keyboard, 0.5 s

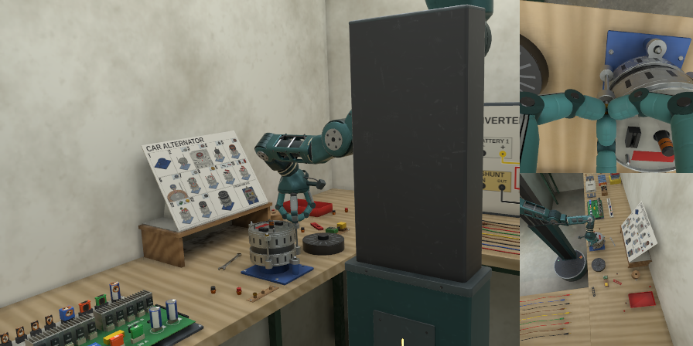R 80 415 1455, 0 100 0, -91 0 -41, 5, tips 0 -11 136, 10 6 136, -9 5 136. Base. Camera 552, -1 18 98, 100 6 0

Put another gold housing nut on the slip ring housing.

> d1 f1 s1 x5
